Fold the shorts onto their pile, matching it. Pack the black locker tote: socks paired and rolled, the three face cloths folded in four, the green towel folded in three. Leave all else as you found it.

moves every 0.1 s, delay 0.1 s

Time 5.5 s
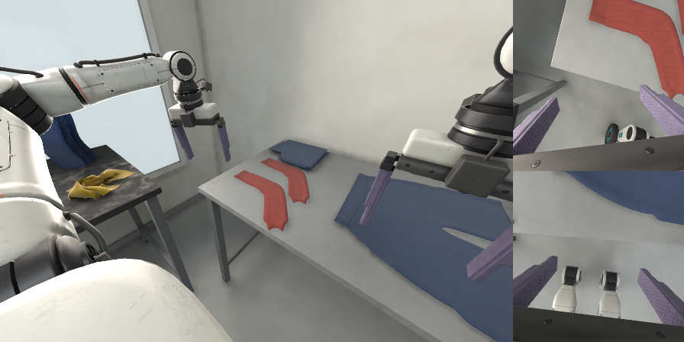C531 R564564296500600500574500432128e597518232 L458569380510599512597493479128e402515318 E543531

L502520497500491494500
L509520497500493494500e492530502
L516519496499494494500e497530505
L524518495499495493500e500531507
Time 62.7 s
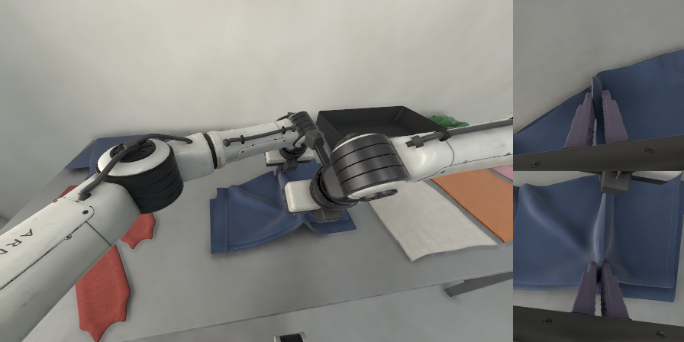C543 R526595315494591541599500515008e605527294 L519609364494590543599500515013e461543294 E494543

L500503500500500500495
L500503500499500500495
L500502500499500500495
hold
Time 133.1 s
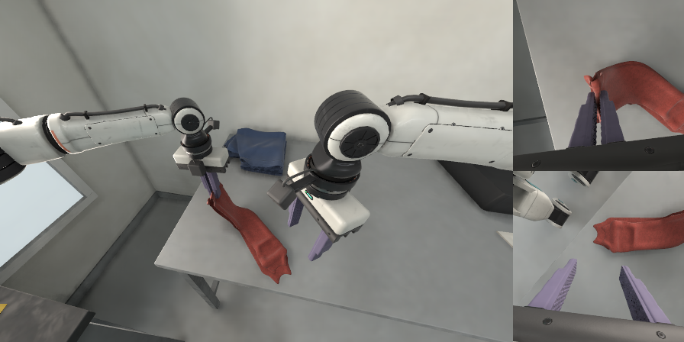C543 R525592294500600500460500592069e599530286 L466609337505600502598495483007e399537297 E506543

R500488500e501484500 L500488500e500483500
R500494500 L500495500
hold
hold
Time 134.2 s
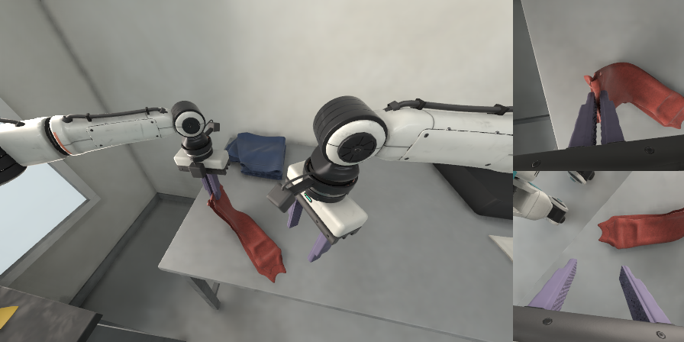C543 R525593294500600500460500592069e600531286 L466610337505600502598495483007e399538297 E506543

R497501511504498502500
R495501514506498503500
R495501518507498503500
R494501522508497503500
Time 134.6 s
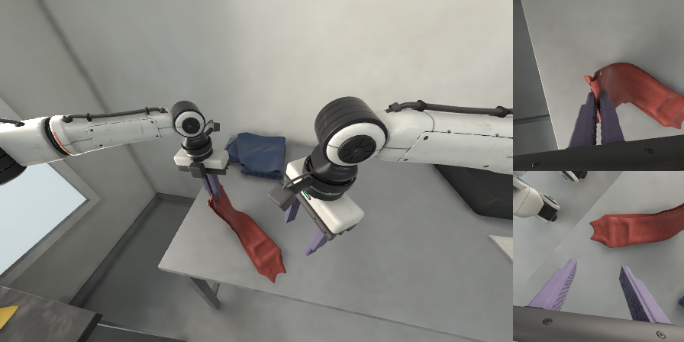C543 R523594299496600507458492590069e600531285 L466610337505600502598495483007e399538297 E506543

R493500526510496504500
R493499529512495504500
R492497532514494504500
R491495535515493504500
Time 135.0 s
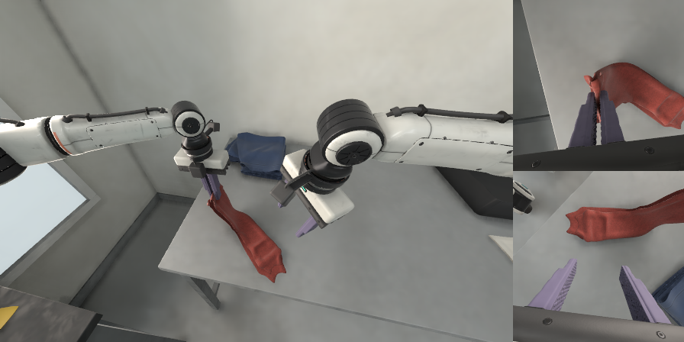C543 R520594309491598520454478586069e601533285 L466610337505600502598495483007e399538297 E506543

R492492538517492503500
R492489540519491503500
R492486541520491502500
R493482542522490501500
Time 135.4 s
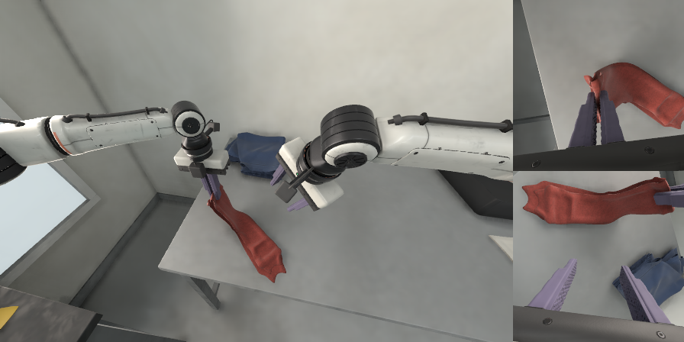C543 R516590328481587545444453568069e603535284 L466610337505600502598495483007e399538297 E506543

R493478543524489499500e506509497
R494474541525488498500e506510497 Le500499499
R494470539526487496500e507508496
R494467536528487494500e507507496
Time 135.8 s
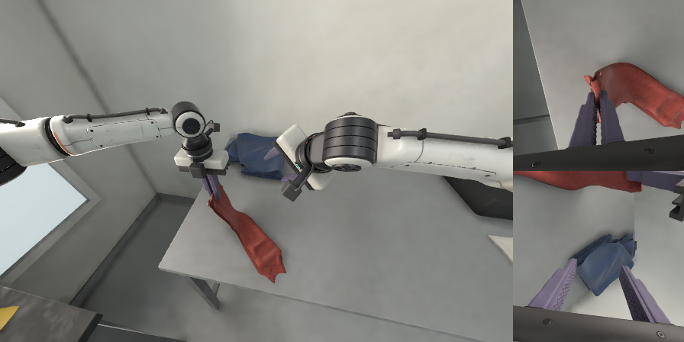C543 R513580347472567569434435537069e605538283 L466611337505600502598495483007e399537297 E506543

R494464531530487492500
R493463526530486490500e507508495 Le499501500
R493461520531486488500e507510495 Le500500501
R493461514532487485500e507510494 L500500500
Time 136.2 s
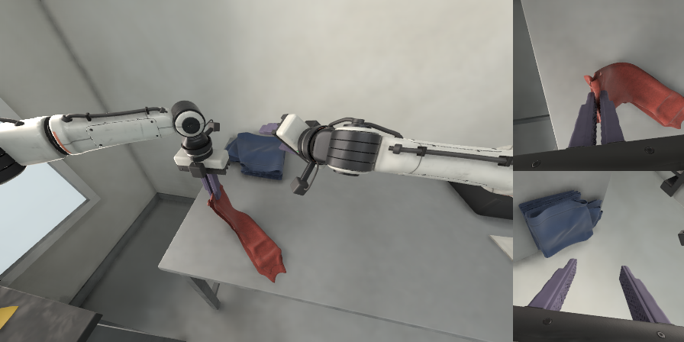C543 R510564360463536585421439492069e608541281 L466610337505600502598495483007e399538297 E506543

R491463508532487483500e505508495
R489465502533487481500e507507494
R488470495533488479500e506510494
R487475490533489477500e506510494
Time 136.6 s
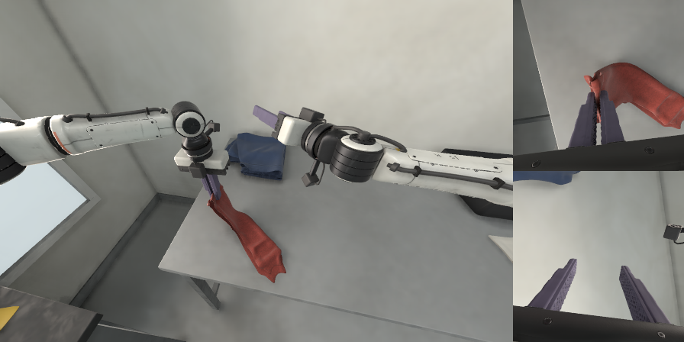C543 R506548362450505587415477452069e610544278 L466611337505600502598495483007e399537297 E506543

R486481485534489475500e507509493
R484489481534489474500e507508493
R485495479534491472500e507507493
R486499478535493471500e505507494
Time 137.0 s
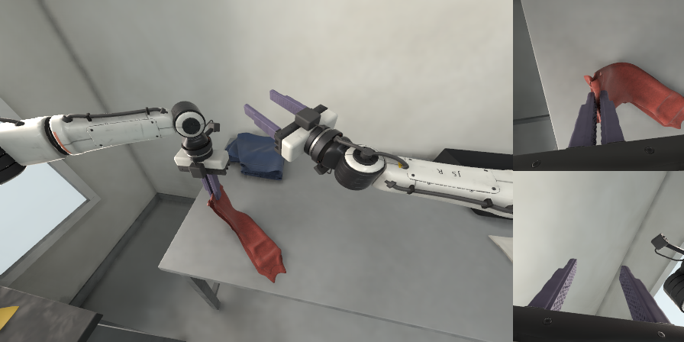C543 R499541355434485574427538443069e613547276 L466611337505600502598495483007e399537297 E506543

R488502477536494471500e505506494
R490506478536496471500e505505494
R491511480536497471500e505506494
R492516481535497471500
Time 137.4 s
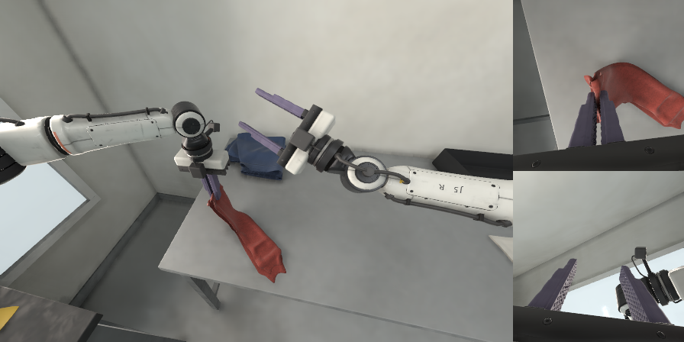C543 R495543347423481561455584469069e615548274 L466611337505600502598495483007e399537297 E506543

R494520483535497471500
R496524485535497471500
R498528487534498471500e503505495
R500529490532499472500e503505495
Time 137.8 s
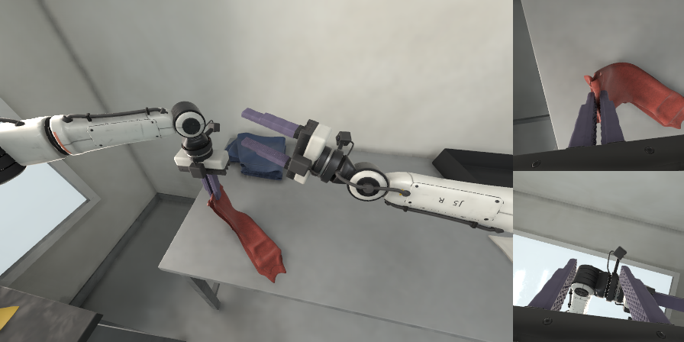C543 R492553338413490547504596527069e617551271 L466611337505600502598495483007e399538297 E506543

R502529493531498473500e504502495
R505531496530498473500
R508531499529499474500
R509529501528498475500
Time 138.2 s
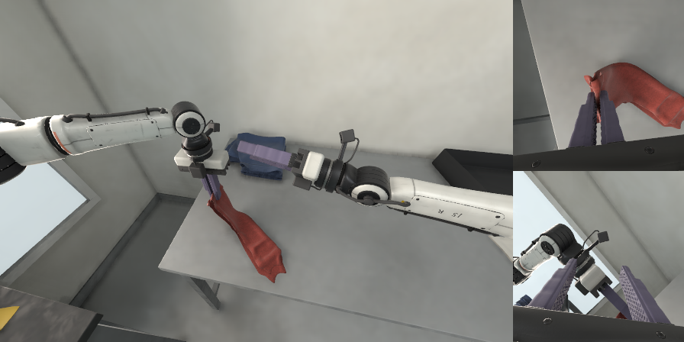C543 R493565336410503544534569564069e618552269 L466611337505600502598495483007e399538297 E506543

R511528503527498476500
R512526506525499477500
R513524507523499478500
R514521507522499479500
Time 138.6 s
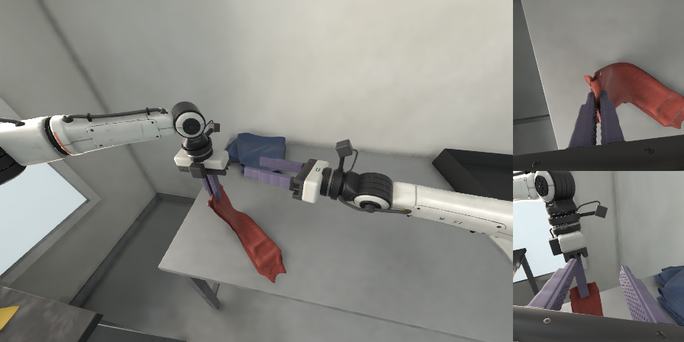C543 R498578337413517546549521585069e620553267 L466611337505600502598495483007e399538297 E506543

R514519508520499481500
R514516508518499482500e502501497
R514514508517500483500e502498498
R512512508515500485500e502499498
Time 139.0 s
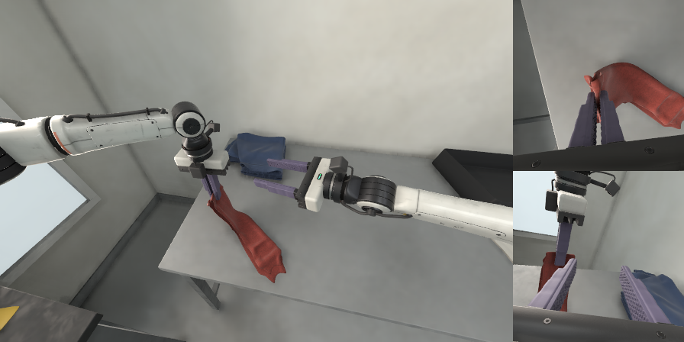C543 R504586341419527552547478585069e621553265 L466611337505600502598495483007e399537297 E506543

R511509508513499487500
R510507507512499489500
R509506506510500490500
R508505504508500492500
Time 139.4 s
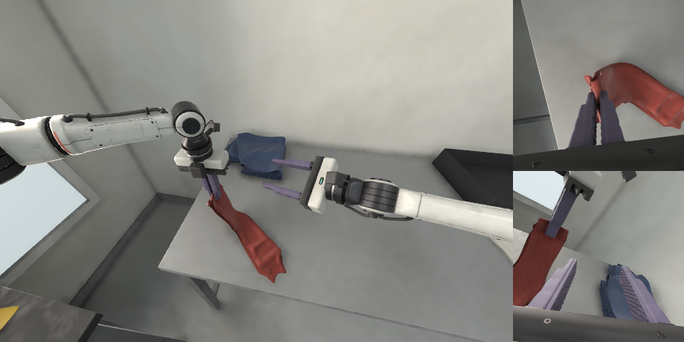C543 R510591344425531558538449577069e621553264 L466611337505600502598495483007e399537297 E506543

R506503503506500494500
R504503503504500496500
R502502502503500498500
R501501500501500499500
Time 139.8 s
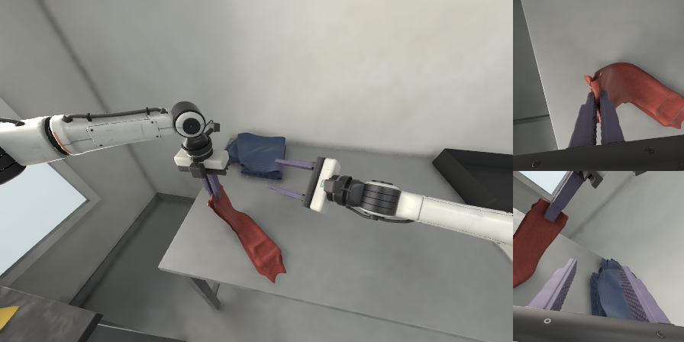C543 R512592346427532560534440572069e622554264 L466611337505600502598495483007e399537297 E506543

R500500500
hold
hold
L501497500
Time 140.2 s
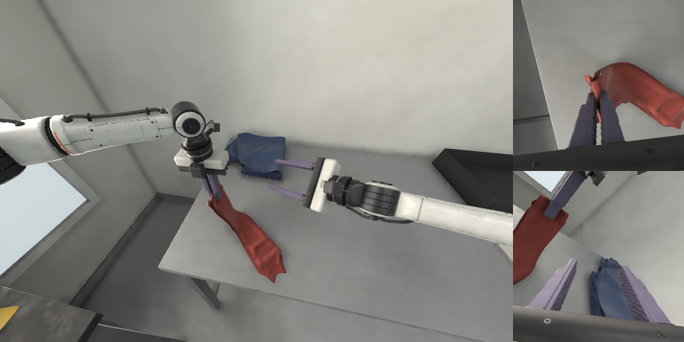C543 R512593346428532561533439572069e622554264 L466611337505600502598495483007e399537297 E506543

L501493501501499499500
L501488501501497498500
L502483501501496498500
L503478502502495498500
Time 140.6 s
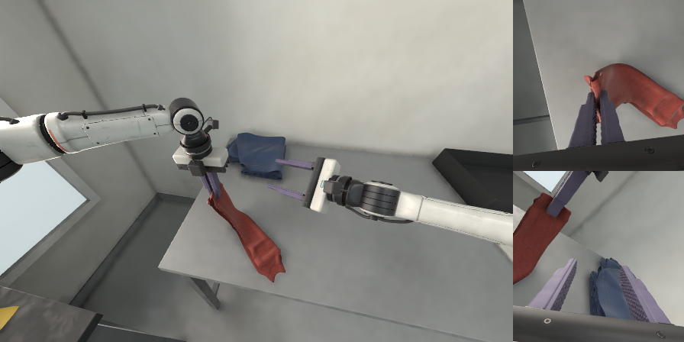C543 R512592346428532561533439572069e622554264 L467607338507600504599494486007e398536296 E506543

L504474502503495498500
L504470502503494497500
L504467503503493496500
L505465504503492495500
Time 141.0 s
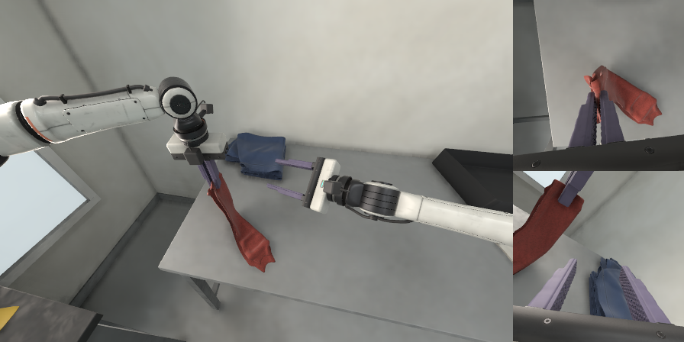C543 R512592346427532561533439572069e622554264 L468594339510599509599490494007e397531295 E506543

L505464503504492495500
L506463503504492495500
L506462504504492495500
L506463504503492495500
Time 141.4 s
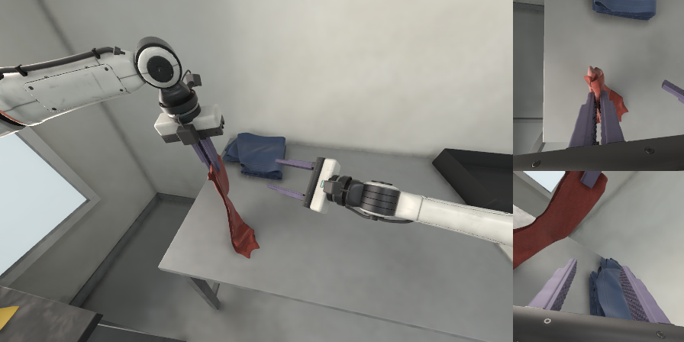C543 R512592346427532561533439572069e622554264 L471580340515598516599484504007e396527294 E506543

L506464503503492494500e500484496
L506466503503492494500
L506468503504492494500
L506469504504493494500
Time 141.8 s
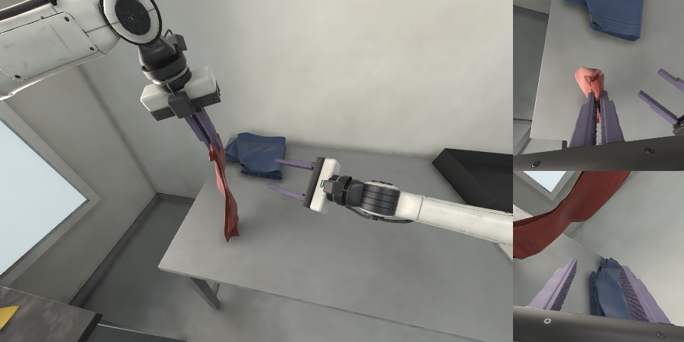C543 R512592346427532561533439572069e622554264 L473564342521595523596475515007e396521292 E506543

L506469504503493494500
L506469504503492493500
L506467504504492492500
L506467504504492491500
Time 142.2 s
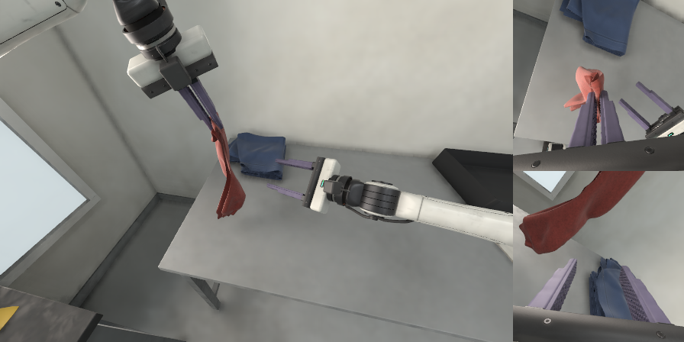C543 R512592346428532561533439572069e622554264 L476548344528591532590464525007e396516291 E506543

L507466505504492490500e499489495
L507467505504492490500
L508467505504492490500
L508467505504492490500
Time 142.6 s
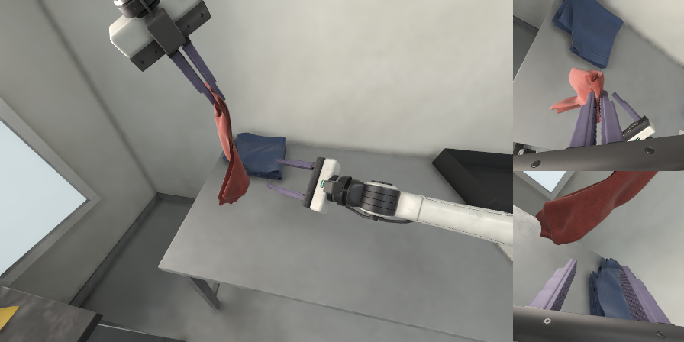C543 R512592346428532561533439572069e622554264 L479533346536584541580450533006e396512289 E506543

L508468504504492490500
L508469504504493490500
L509471504504494490500
L510473504504494490500e501493497
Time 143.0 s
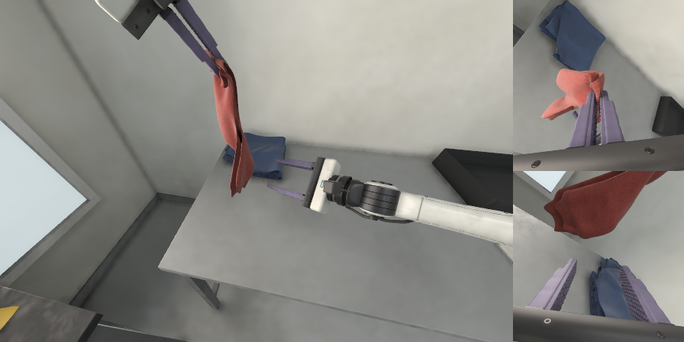C543 R512592346428532561533439572069e622554264 L483519348542575550567437538006e397509288 E506543

L510475503503495490500e501493497
L509477502503496491500e501495498
L510480502503496492500
L512483502503497492500
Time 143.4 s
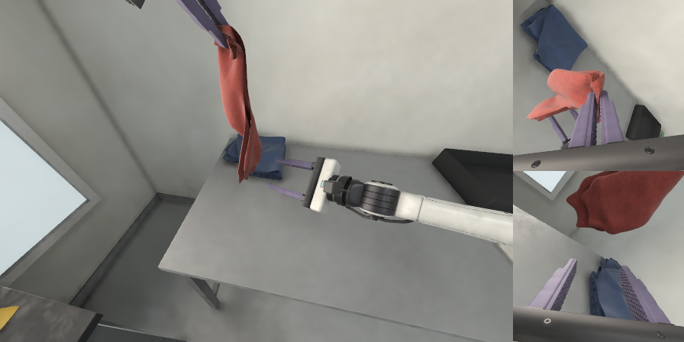C543 R512592346428532561533439572069e622554264 L487509349548567557555426539006e398506287 E506543

L513484501503497492500
L516484500503497492500
L518484500503497492500
L520485499503498493500
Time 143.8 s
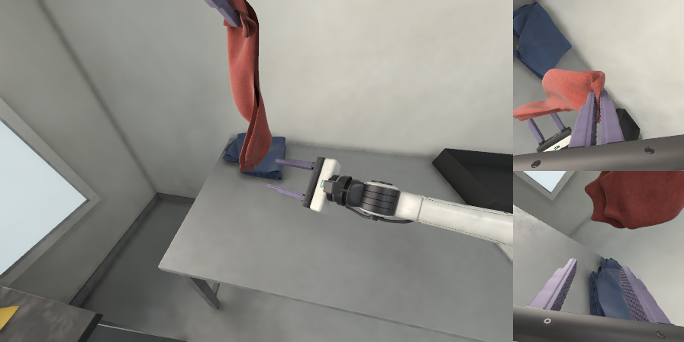C543 R512592346428532561533439572069e622554264 L494501349552558562544419538006e400505288 E506543

L520486499503498493500
L520487499502498493500
L519488499502499494500
L516490499502499495500e507494500
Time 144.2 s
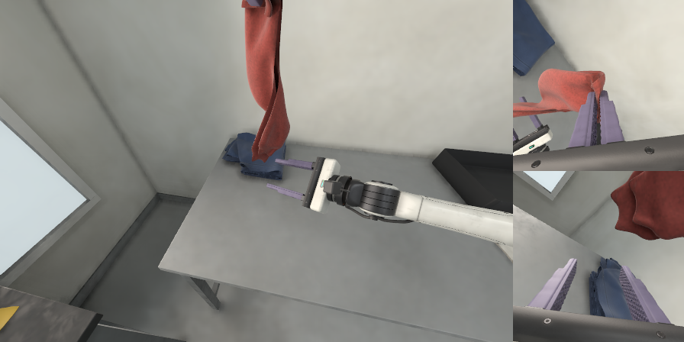C543 R512592346428532561533439572069e622554264 L502495349556551566535414537006e405503290 E506543

L513492500502499495500
L510494499502499496500
L507497500
L503499500
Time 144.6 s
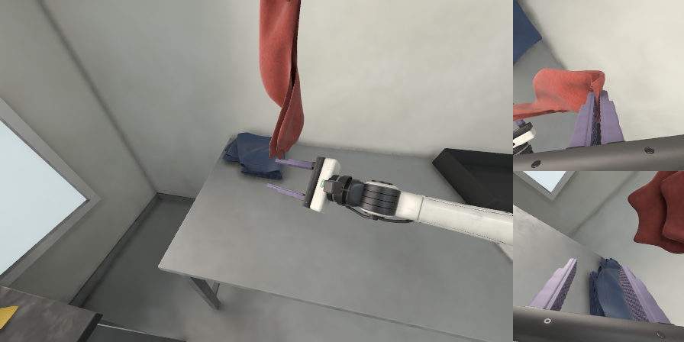C543 R512592346428532561533439572069e622554264 L508492349558546568529411535006e407501290 E506543

hold
hold
hold
hold
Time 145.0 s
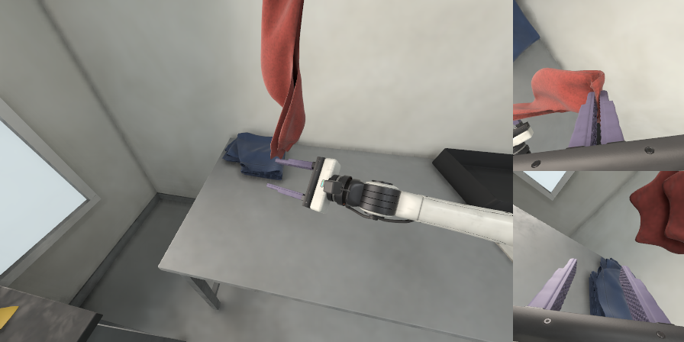C543 R512592346428532561533439572069e622554264 L508492349558545568529411535006e407501290 E506543

hold
hold
hold
hold
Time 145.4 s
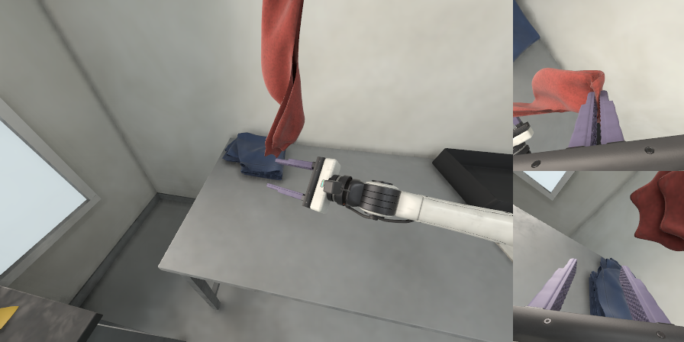C543 R512592346428532561533439572069e622554264 L508492349558546568529411535006e407501290 E506543

hold
hold
hold
hold
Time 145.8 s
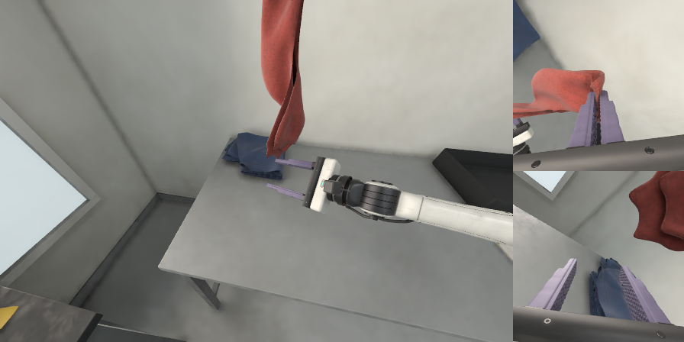C543 R512592346428532561533439572069e622554264 L508492349558546568529411535006e407501290 E506543

hold
hold
hold
hold
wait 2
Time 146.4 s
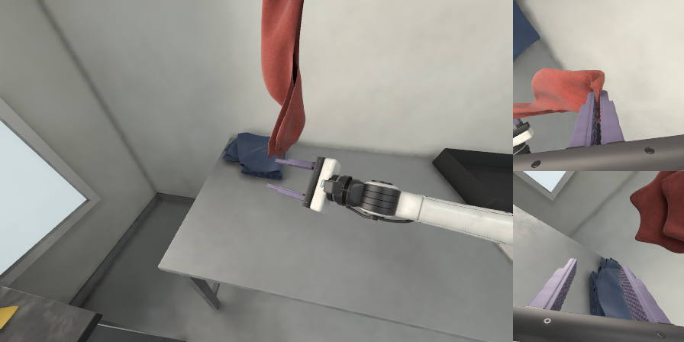C543 R512592346428532561533439572069e622554264 L508492349558546568529411535006e407501290 E506543

hold
hold
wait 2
R500500500500500500503 L500500500499499500500
R500500500500500500508 L501500499499497500500
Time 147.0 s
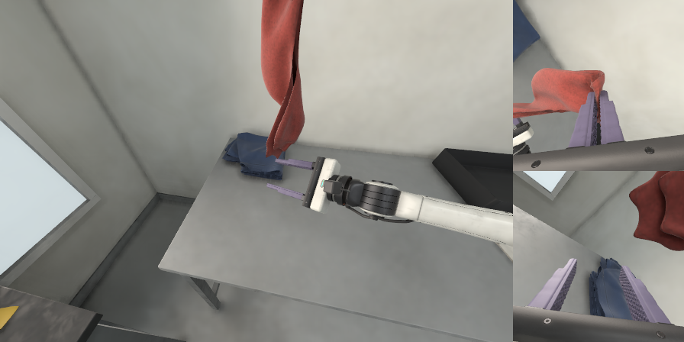C543 R512592346428532561533439572069e622554264 L508492349558546568529411535006e407501290 E506543

L502500498499496500500
R500499500500500500515 L502501498498494501500
L502501497497492501500
R500500499500500500508 L503501496496490501500
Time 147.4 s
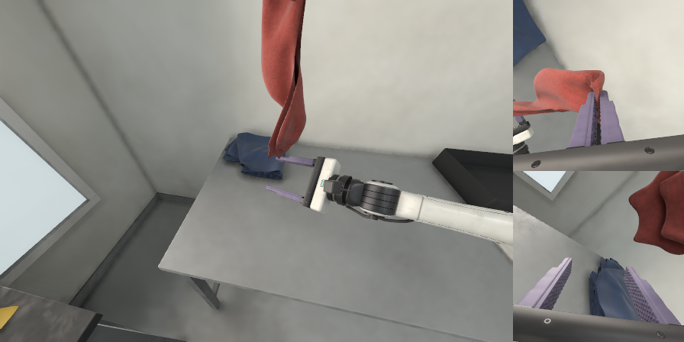C543 R512592346428532561533439572084e622554264 L509492348551549571527413541006e411497290 E506543

L503502496496489502500
R501500500500500500507 L504503496497488502500
L504502495498487501500
R500500500500500500507 L504502495498486501500
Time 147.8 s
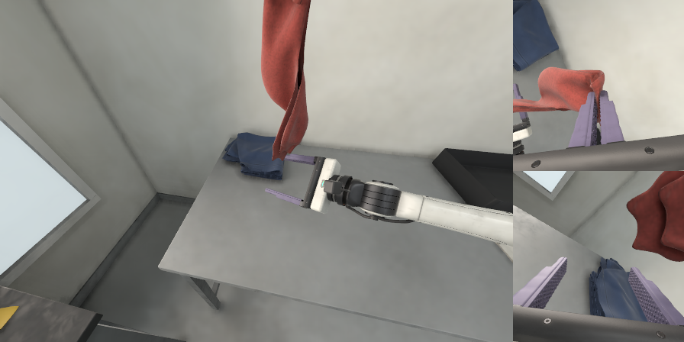C543 R512592346428532561533439572099e622554264 L511493346536554576521416549006e420490288 E506543

L504502495498486501500
R500500500500500500505 L504502495499486501500e523484492
L504503495499487501500e522486491
L503503495500488500500
